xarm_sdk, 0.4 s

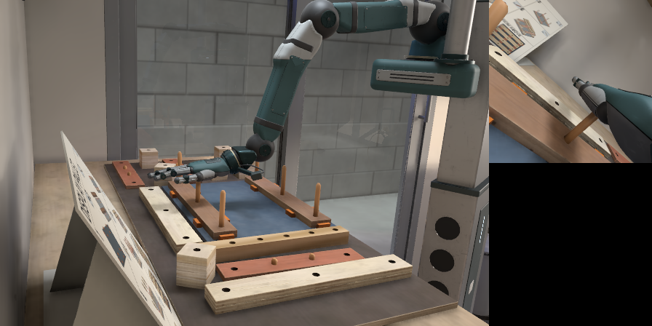R 416 574 47, 26 39 -88, 48 74 47, 29, tips 55 104 74, 27 143 97, 4 154 102. Base. Camera -357 1334 414, 60 -77 -24, -78 -62 5
arm.set_servo_cartesian([415.9, 574.2, 47.1, 152.2, 0.3, 147.1])
arm.set_gripper_position(261)
arm.move_thumb(55.2, 104.0, 74.2)
arm.move_index(26.8, 143.2, 96.8)
arm.move_middle(4.5, 153.7, 102.0)
base.move(0.0, 0.0, 0.0)

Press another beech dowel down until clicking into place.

arm.set_servo_cartesian([414.5, 574.6, 57.3, 151.8, 0.0, 147.0])
arm.set_gripper_position(265)
arm.move_thumb(55.3, 103.5, 74.3)
arm.move_index(26.8, 143.3, 96.7)
arm.move_middle(3.9, 153.0, 101.5)
